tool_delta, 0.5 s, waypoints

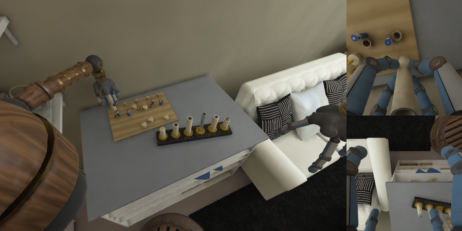R 520 527 303, 1 100 1, -93 1 38, 195, tips 0 -110 179, 109 0 179, 0 109 179, -109 0 179. L -404 728 718, 0 100 0, -58 0 -82, 36, tips 0 27 179, 28 0 179, 0 -29 179, -28 0 179. Base. Head 22 50. Camera 806, 0 77 64, 100 0 0

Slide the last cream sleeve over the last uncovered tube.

R500499500500501500500r500500500 L500500500500500500477t500491498i491500498m500510498r510500498 B501500500 E499500
